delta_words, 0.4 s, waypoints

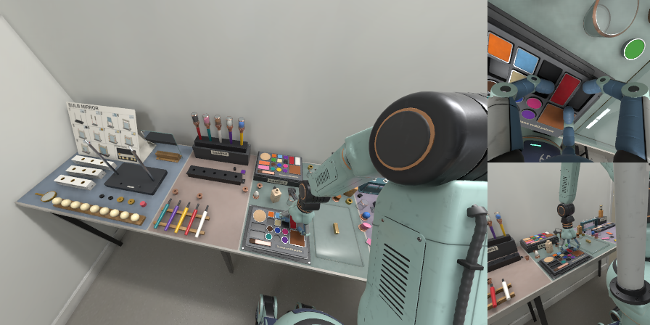R 220 694 268, 0 100 0, 98 0 -19, 47, tips 0 -32 133, 27 16 133, -27 16 133. Base. Camera 713, 0 75 66, 100 0 0

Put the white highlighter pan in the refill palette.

R right 37 up 40 near 18 ccw 6 open 1t500500501m500500500 B500500500
